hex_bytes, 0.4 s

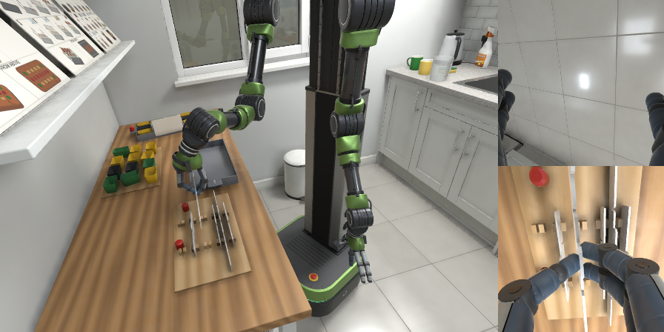R -230 528 730, 1 100 4, 96 -2 26, 0, tips 0 -7 144, 12 7 146, -12 6 146. L 330 943 690, 3 87 -50, -5 50 86, 126, tips 0 75 145, 12 -74 147, -12 -74 147. Base. Camera 1539, -5 53 85, 100 10 0

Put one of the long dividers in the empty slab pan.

D3E8B88247BB889825FFF800800800800800800800800800800800800800800800000800800800800800800800800800800800800
